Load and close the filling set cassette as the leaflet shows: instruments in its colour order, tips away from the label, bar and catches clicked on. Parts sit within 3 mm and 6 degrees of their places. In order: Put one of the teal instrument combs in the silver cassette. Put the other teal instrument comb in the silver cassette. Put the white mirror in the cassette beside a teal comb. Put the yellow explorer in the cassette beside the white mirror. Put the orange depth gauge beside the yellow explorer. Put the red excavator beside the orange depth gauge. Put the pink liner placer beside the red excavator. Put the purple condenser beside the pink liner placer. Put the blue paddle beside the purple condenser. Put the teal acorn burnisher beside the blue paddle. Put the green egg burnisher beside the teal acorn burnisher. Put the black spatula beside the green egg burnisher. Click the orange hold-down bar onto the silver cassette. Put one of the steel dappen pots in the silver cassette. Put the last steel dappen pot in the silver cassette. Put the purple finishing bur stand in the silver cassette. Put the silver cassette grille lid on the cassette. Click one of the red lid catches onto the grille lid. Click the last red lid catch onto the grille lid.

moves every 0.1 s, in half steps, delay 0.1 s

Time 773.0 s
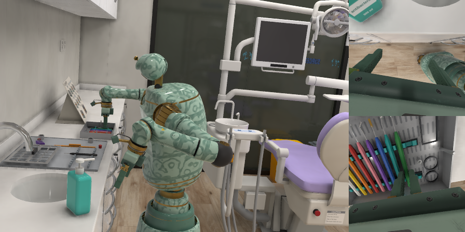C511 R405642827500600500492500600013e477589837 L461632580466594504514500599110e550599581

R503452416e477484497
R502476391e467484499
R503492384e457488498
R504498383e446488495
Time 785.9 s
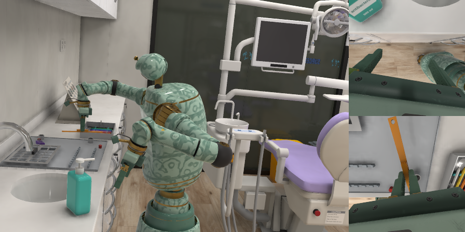C511 R388630747500600499467501595011e420578813 L461632580466594504514500599110e550600581

R538502610502466499500
R537500608502466499500
R538500610502466499500
R538500610502466499500
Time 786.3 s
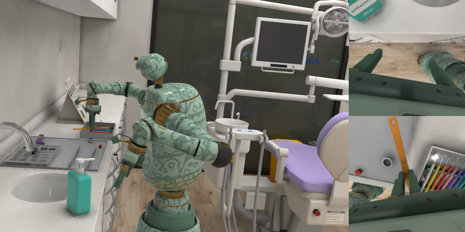C511 R396630770500600499445500584011e440581828 L461632580466594504514500599110e550600581

R538502610502466499500
R537500611500466500500
R537500608500466500500
R538500610502466499500e587512508
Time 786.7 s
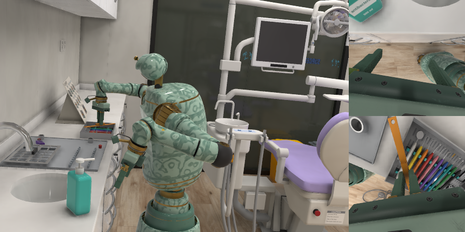C511 R404630793499600499427500568011e462583836 L461632580466594504514500599110e550600581

R537500611502466499500e582520504
R536500609502466499500
R537500611502466499500
R538502610502466499500
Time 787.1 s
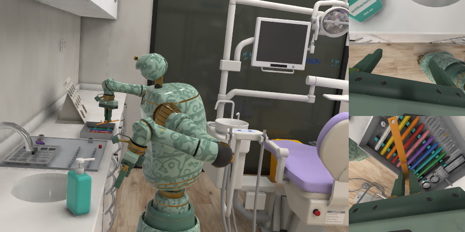C511 R411630816500600499412500548011e480586837 L461632580466594504514500599110e550600581

R537500608500466500500e543522493
R533500601502470499500e531530493
R528500586503474501500e520520495
R518500557503482501500e514514496
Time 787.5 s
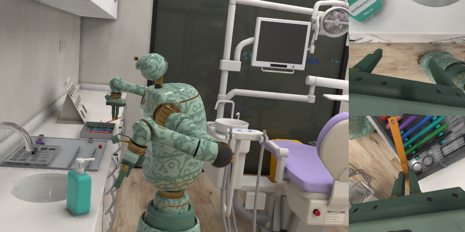C511 R419630838500600499403501526011e489590835 L461632580466594504514500599110e550600581

R509500527
R502500508
hold
hold
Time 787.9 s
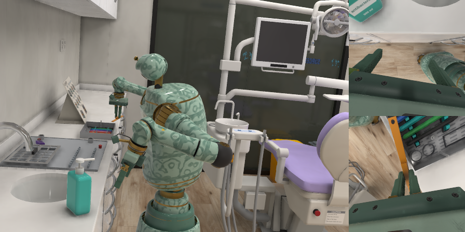C511 R421630845500600500402500518011e491592835 L461632580466594504514500599110e550600581

B499501505
B495505518
B490510536
B486514550
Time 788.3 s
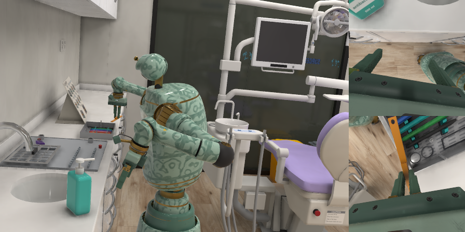C511 R419631843500600500401500516011e489592834 L464632579466594503512501599110e553600581

B484516559
B483516560
B485515555
B489511540
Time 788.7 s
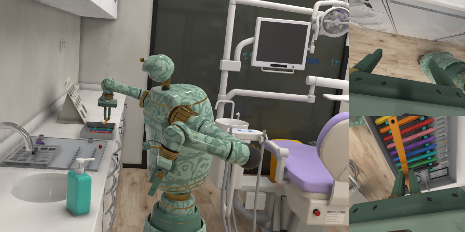C511 R406630821500600500400500500011e476592824 L493632567466594498496500600110e580600584

B494506522
hold
hold
R500500500
